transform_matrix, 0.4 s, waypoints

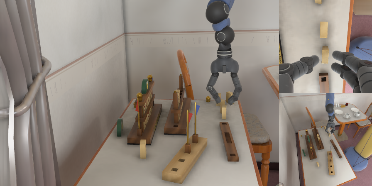R 483 -443 86, -2 1 -100, -93 36 3, 28, tips 0 -26 176, 15 25 178, -15 25 178. Base. Camera 978 855 541, -10 -95 -29, -99 12 -5
matrix: -0.358 -0.933 -0.024 0.483 -0.934 0.358 0.007 -0.443 0.002 0.025 -1.000 0.086; gripper: 0.028; thumb: 0.000 -0.026 0.176; index: 0.015 0.025 0.178; middle: -0.015 0.025 0.178
base: 0.000 0.000 0.000

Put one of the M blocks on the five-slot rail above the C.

matrix: -0.358 -0.933 -0.021 0.484 -0.934 0.358 0.001 -0.442 0.007 0.020 -1.000 0.053; gripper: 0.027
